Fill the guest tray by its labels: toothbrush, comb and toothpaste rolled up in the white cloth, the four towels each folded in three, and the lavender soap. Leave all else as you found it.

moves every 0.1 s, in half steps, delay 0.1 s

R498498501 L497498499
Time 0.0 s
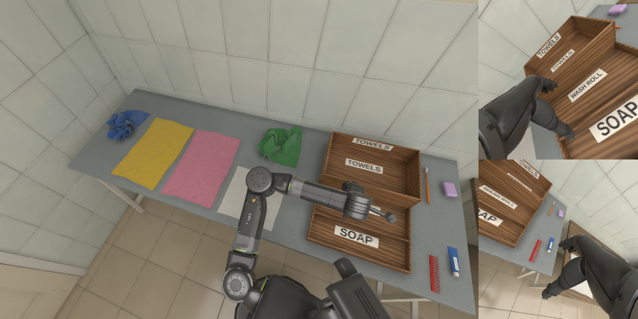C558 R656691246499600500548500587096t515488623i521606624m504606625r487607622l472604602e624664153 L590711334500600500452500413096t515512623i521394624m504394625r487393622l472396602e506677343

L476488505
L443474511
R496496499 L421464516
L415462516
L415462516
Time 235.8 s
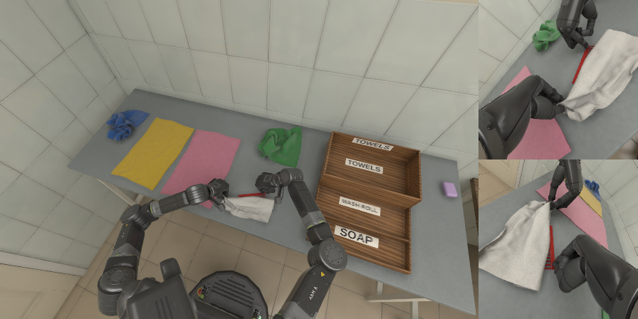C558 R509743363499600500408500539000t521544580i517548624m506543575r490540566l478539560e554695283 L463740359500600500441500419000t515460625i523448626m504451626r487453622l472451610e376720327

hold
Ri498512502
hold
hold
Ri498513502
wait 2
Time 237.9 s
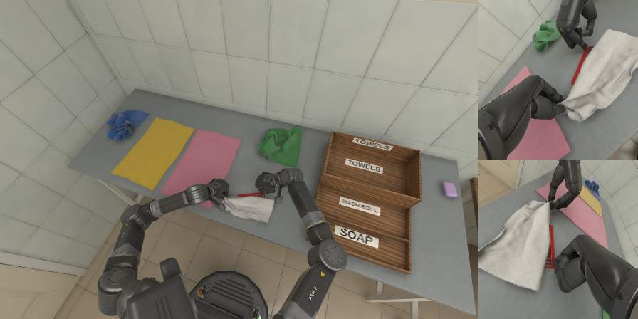C558 R509743363499600500408499539000t521544580i517551626m506543575r490540566l478539560e554695283 L463740358500600500441500419000t515460625i523448626m504451626r487453622l472451610e376720327

L500498487
L500500487
L500500487
Ri499507501 L500498487
Ri499506501 L501498489
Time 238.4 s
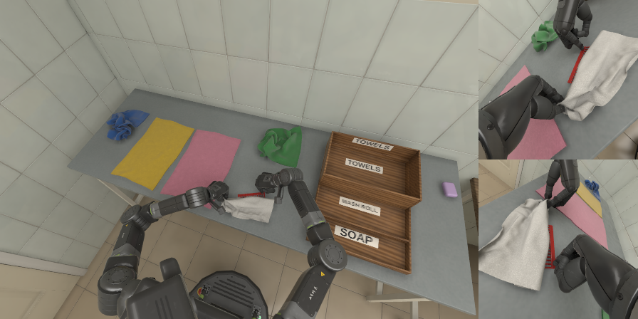C558 R509743363499600500408499539000t521544580i517551625m506543575r490540566l478539560e554695283 L463740355500600500441500419000t515460625i523448626m504451626r487453622l472451610e376721327

L499500490
L498500488
L500498487
L501498489
L503500491
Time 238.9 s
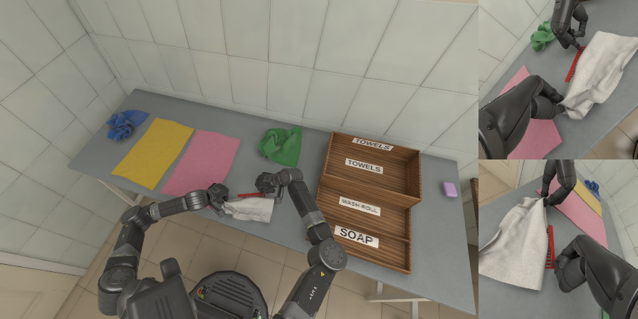C558 R509743363499600500408499539000t521544580i517551625m506543575r490540566l478539560e554695283 L463740352500600500441500419000t515460625i523448626m504451626r487453622l472451610e376722326

Ri499506501 L504504492
L505506494
L505504496t502480492i497513495
L503502497t502488495i497507497m500500498r500495500l499496500
Lt501501498i498495499m500490500r500490500l499490500
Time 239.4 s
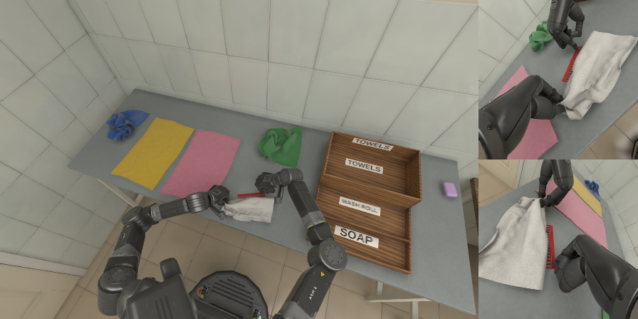C558 R509743363499600500408499539000t521544580i517551625m506543575r490540566l478539560e554695283 L464742351500600500441500419000t514461625i523449626m504451626r487453622l472451610e376723326

Ri499504500 Lt501509499i499489500m500487500r499481502l500484500
Lt501510500i500486500m501487500r500486501
Lt501510500i500485499m500491500r501492499
Lt500504500i499490499m500496500l501497500
Li499493499
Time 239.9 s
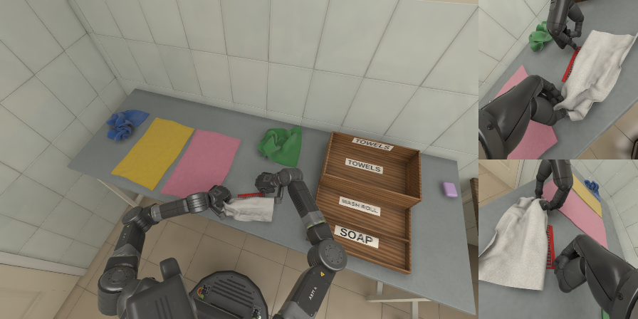C558 R509743363499600500408499539000t521544580i517550625m506543575r490540566l478539560e554695283 L464742351500600500441500419020t515471624i521435625m504436625r487436622l472434610e376723326

Ri499505501 Lt500503500i500493499m500497500r500496500l500496500
Lt500508500i500489499m500492500r500491500l500491500
Lt500509500i500494501m500490500r500490500l500490500
Li500498502m500493500
R503510495499500498500i499506501
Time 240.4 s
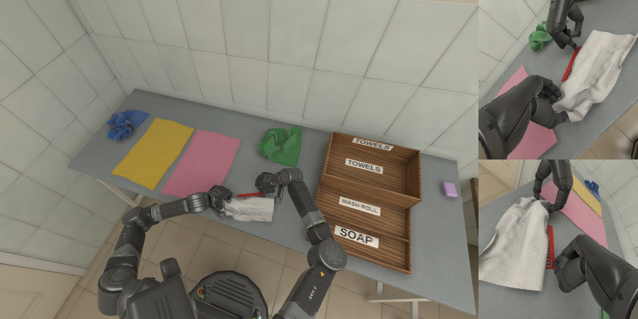C558 R509743363499600500408499539000t521544580i517550625m506543575r490540566l478539560e554695283 L464742351500600500441500419038t515479624i520423624m504427625r488427621l473425610e376723326

Li501502500
Ri499506501 L501496497t500502500m500499500r500499500l500499500
L500490500
L500482500t500502500i500498500m500498500r500498500l500498500
L498478501
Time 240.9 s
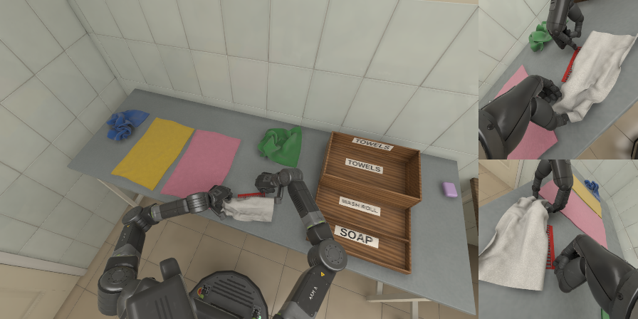C558 R509743363499600500408499539000t521544580i517550625m506543575r490540566l478539560e554695283 L464741351500600500441500419041t515481624i521426625m504425625r488424621l473423610e377722326

L498478501t500502500i500498500m500498500r500498500l500498500
L498480501
Ri499506501 L498480501t500502500i500498500m500498500r500498500l500498500
L498480501t500502500
L500480500t500502500i500498500m500498500r500498500l500498500
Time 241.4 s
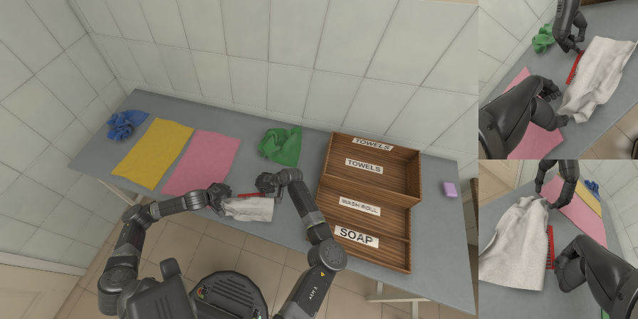C558 R509743363499600500408499539000t521544580i517550625m506543575r490540566l478539560e554695283 L464736352500600500441500419046t515483624i521423625m504423625r488422621l473420610e377720328

L500480500t500502500
L497478503
Ri499507501 L492474513500504500500e492480507
L489472524500510500500e484474509
L488470529500512500500
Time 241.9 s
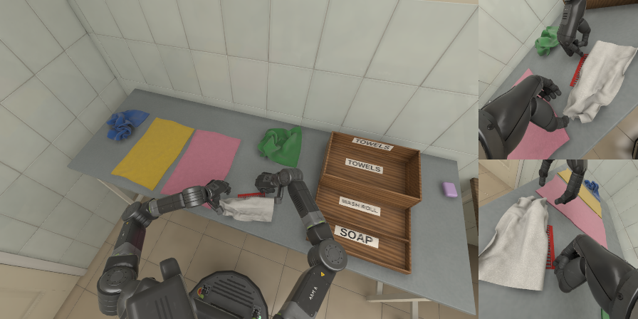C558 R509743363499600500408499539000t521544580i517550625m506543575r490540566l478539560e554695283 L463730354500600500439500421050t515486624i521421625m504421625r488420621l473419610e376716330

L486470529500512500500
L486468529500512500500
L486468529500512500500
L486468529500512500500
L489472524500510500500
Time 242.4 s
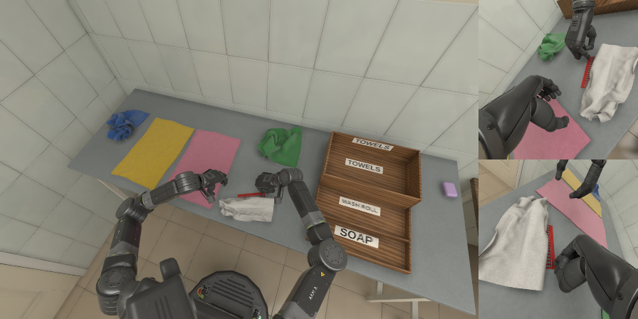C558 R509743363499600500408499539000t521544580i517550625m506543575r490540566l478539560e554695283 L459722362500600500431500428050t515486624i521421625m504421625r488420621l473419610e374710332

L494482514
hold
hold
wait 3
L501500497
hold
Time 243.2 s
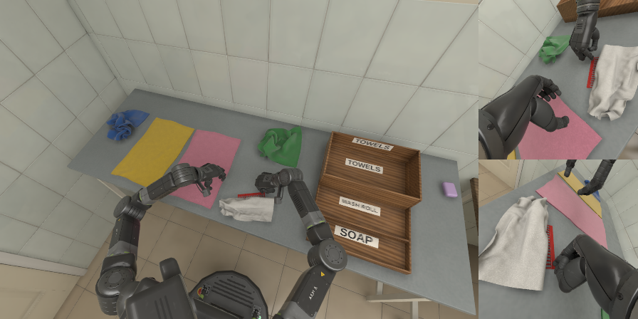C558 R509743363499600500408499539000t521544580i517550625m506543575r490540566l478539560e554695283 L458719365500600500428500430050t515486624i521421625m504421625r488420621l473419610e373709332

hold
R503508495
R505498494499504498500
R508484493499508498500
R508472493500508500500 L501496497
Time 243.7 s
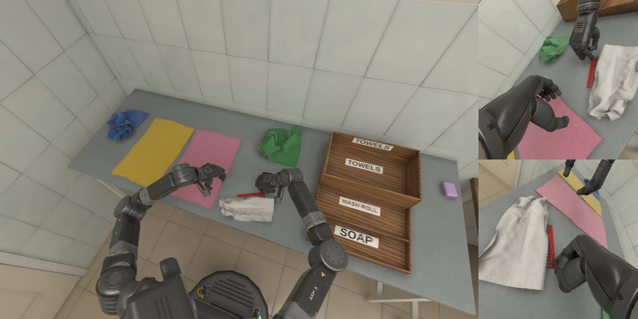C558 R510742363500600500409500542000t521544580i516552626m506543575r490540566l478539560e555695282 L458720365500600500428500430050t515486624i521421625m504421625r488420621l473419610e373709332

R506464494500508500500i500499500
R506466494500510500500i501496499
R506468494500510500500
R507468496500510500500
R507468496500508500500
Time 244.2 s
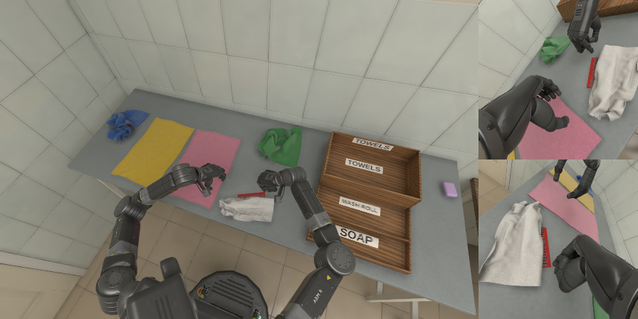C558 R512734362500600500413500549000t521544580i517549625m506543575r490540566l478539560e559691279 L458719365500600500428500430050t515486624i521421625m504421625r488420621l473419610e373709332

R505480496i500499500
R501492497500502500500
hold
hold
R496508495500502500500
R491518492500504500500
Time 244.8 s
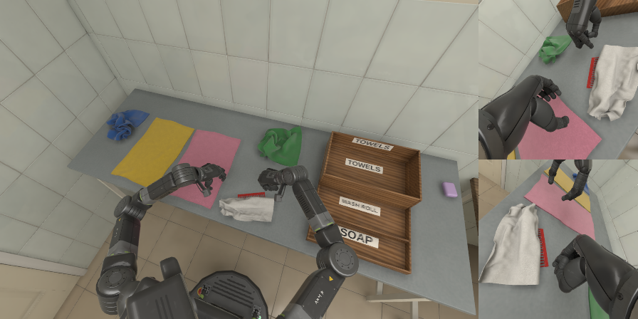C558 R512732362500600500414500552000t521544580i517548624m506543575r490540566l478539560e560690279 L458719365500600500428500430050t515486624i521421625m504421625r488420621l473419610e373709332

R489524493500506500500
R489524493500506500500
R491524492500506500500e503506495
R491524490500506500500
R489522493500506500500
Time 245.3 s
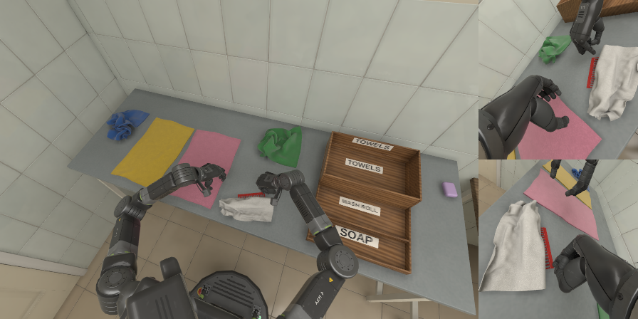C558 R510738360500600499417500556000t521544580i517548624m506543575r490540566l478539560e561692277 L458719365500600500428500430050t515486624i521421625m504421625r488420621l473419610e373709332

R489524493500506500500
R492516496
R499508496
R499504498
R499506498
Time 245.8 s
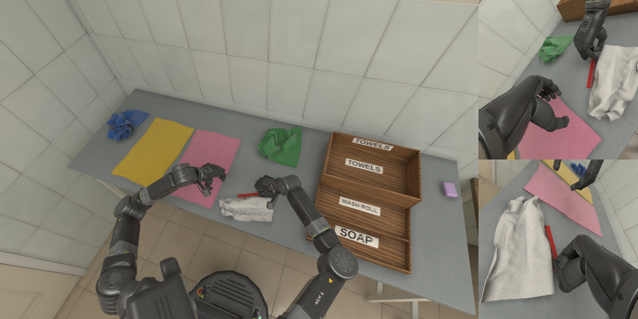C558 R508743359500600499419500559000t521544580i517548624m506543575r490540566l478539560e561695276 L458719365500600500428500430050t515486624i521421625m504421625r488420621l473419610e373709332

R499508498
R501510497
hold
hold
R508510498
R514510498i499502501
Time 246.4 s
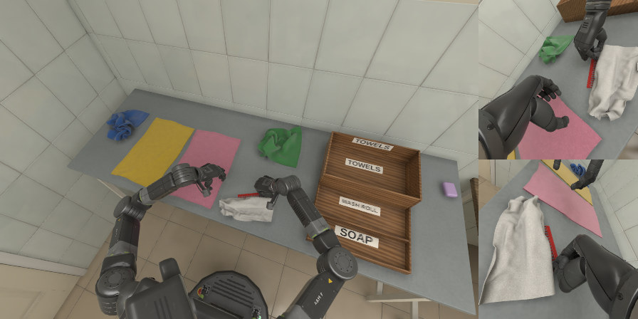C558 R508743360500600500419500559000t521544580i518546624m506543575r490540566l478539560e560695277 L458719365500600500428500430050t515486624i521421625m504421625r488420621l473419610e373709332

R516508499
R518508498i499504501
R516508499
R516508499
R516508499
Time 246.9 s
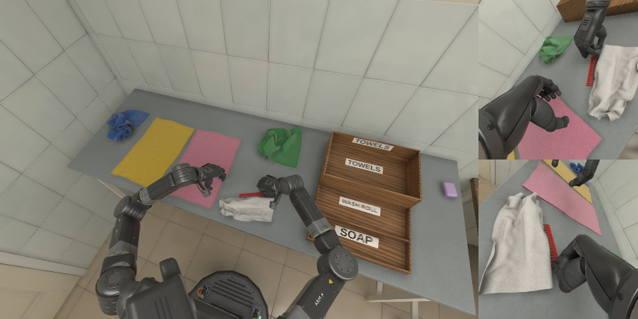C558 R511744360500600500419500559000t521544580i518545624m506543575r490540566l478539560e561695276 L458719365500600500428500430050t515486624i521421625m504421625r488420621l473419610e373709332

R516508497
R516508497i499505502
R518508498
R518508498
R518510498i499506502
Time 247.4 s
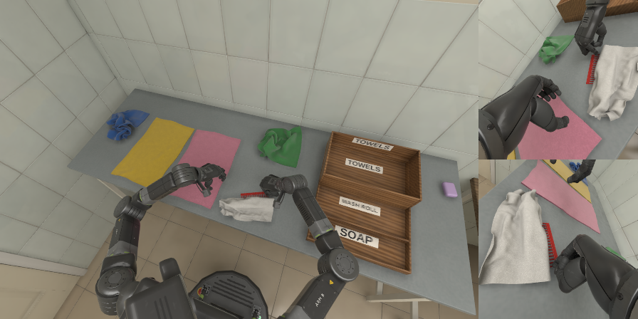C558 R515743361499600500419500559000t521544580i517547624m506543575r490540566l478539560e561695276 L458719365500600500428500430050t515486624i521421625m504421625r488420621l473419610e373709332

R516510499
R518510498
R518510498
R518510498
R518512498
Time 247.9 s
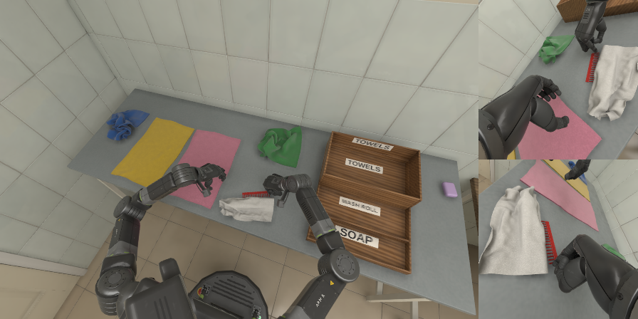C558 R518743362499600500419499559000t521544580i517549625m506543575r490540566l478539560e561695275 L458719365500600500428500430050t515486624i521421625m504421625r488420621l473419610e374709332

R518512498
R518512498i499502500
R515504500i500499500
R512504498
Ri500498500
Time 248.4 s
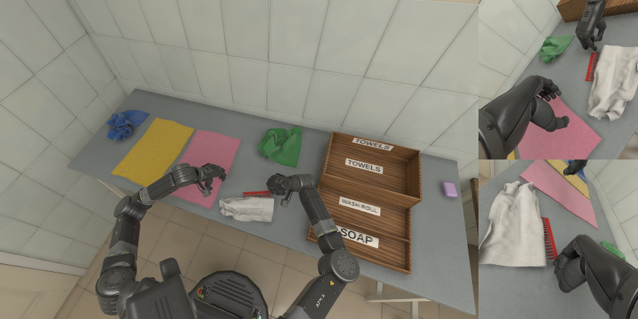C558 R522744362499600500419500559000t521544580i517551625m506543575r490540566l478539560e561696275 L458719365500600500428500430050t515486624i521421625m504421625r488420621l473419610e373709332

Ri499500500
Ri500498499
R503500497i500498499 L497498499
R499486498500496500500i500497499 L487498504
R494466500500490500500i500501500e497480509 L475498508
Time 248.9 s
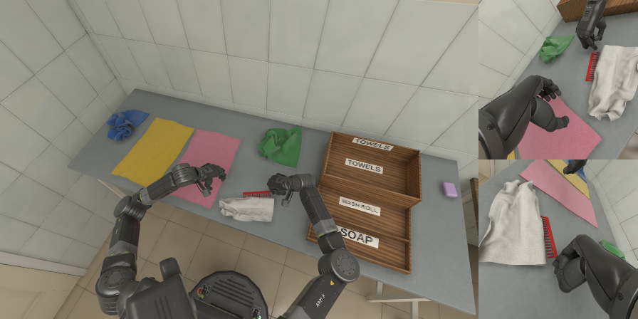C558 R522744362500600499419500558000t521544580i517548624m506543575r490540566l478539560e561695275 L457719365500600500428500430050t515486624i521421625m504421625r488420621l473419610e373709332

R490452501502488499500i500499500 L466498511
R485456500500488500500i500500501 L465498509
R468472499500488500500i500499500 L471496509
R452488500500488500500 L477494507
R443496499500488500500 L477494507
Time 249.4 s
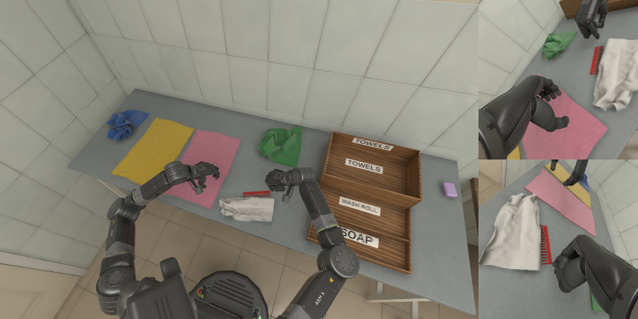C558 R519736363500600500414500550000t521544580i517547624m506543575r490540566l478539560e560691278 L450719368500600500428500430050t515486624i521421625m504421625r488420621l473419610e367708330

R439498500500488500500i500501500 L477496507
R441498499500488500500 L479494507
R441498498500488500500e476496522 L479494507
R441498498500488500500i500502501 L479494507
R443498499500490500500i500502501 L479494507
